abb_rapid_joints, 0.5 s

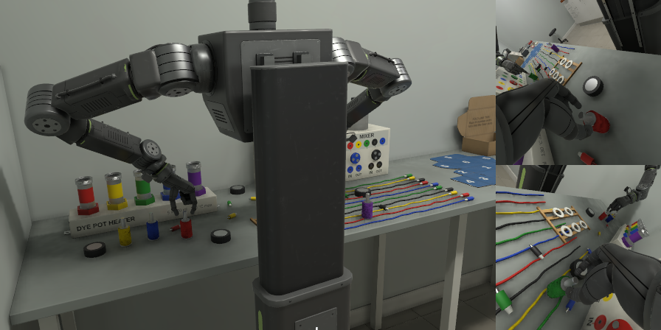R joints 53 75 -89 85 125 -62 -113, 362 -385 85, 0 0 -100, -21 98 0, 13, tips 12 21 104, 13 57 105, 5 36 63, -8 34 55, -18 33 50. L joints 66 63 -113 121 92 -36 -64, 279 159 85, 0 0 -100, 30 95 0, 20, tips 13 -16 105, 13 -61 106, 5 -37 63, -8 -34 55, -18 -33 51. Torso joints 897. Base. Camera -825 452 528, 88 -40 -27, -43 -90 -4
T_ROB_R: MoveAbsJ [53.1,75.3,-89.0,85.4,125.4,-62.2,-113.0], vmax, fine, tool0;
T_ROB_R: g_MoveTo 13.3;
T_ROB_R: Set_thumb [12.4,21.0,104.1];
T_ROB_R: Set_index [12.8,57.3,105.2];
T_ROB_R: Set_middle [5.3,36.4,62.8];
T_ROB_R: Set_ring [-8.3,33.7,55.4];
T_ROB_R: Set_little [-18.2,32.8,50.0];
T_ROB_L: MoveAbsJ [65.8,62.9,-112.6,121.4,91.7,-36.0,-63.5], vmax, fine, tool0;
T_ROB_L: g_MoveTo 19.9;
T_ROB_L: Set_thumb [12.7,-16.3,104.8];
T_ROB_L: Set_index [12.7,-61.0,105.5];
T_ROB_L: Set_middle [5.0,-36.8,62.7];
T_ROB_L: Set_ring [-8.4,-34.2,55.4];
T_ROB_L: Set_little [-18.1,-32.5,50.5];
Set_torso [897.3];
Set_base [0.0,0.0,0.0];

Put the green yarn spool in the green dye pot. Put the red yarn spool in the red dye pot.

T_ROB_R: MoveAbsJ [53.1,75.3,-89.0,85.4,125.3,-62.1,-113.1], vmax, fine, tool0;
T_ROB_R: g_MoveTo 12.5;
T_ROB_R: Set_thumb [12.4,23.0,104.1];
T_ROB_R: Set_index [12.7,55.5,105.2];
T_ROB_R: Set_middle [5.2,36.4,62.8];
T_ROB_R: Set_ring [-8.3,33.7,55.5];
T_ROB_R: Set_little [-18.0,32.8,50.1];
T_ROB_L: MoveAbsJ [65.8,62.9,-112.6,121.4,91.6,-35.9,-63.5], vmax, fine, tool0;
T_ROB_L: g_MoveTo 10.4;
T_ROB_L: Set_thumb [12.7,-21.8,104.3];
T_ROB_L: Set_index [12.7,-54.9,104.8];
T_ROB_L: Set_middle [5.0,-36.8,62.2];
T_ROB_L: Set_ring [-8.4,-33.2,55.4];
T_ROB_L: Set_little [-18.1,-32.5,49.5];
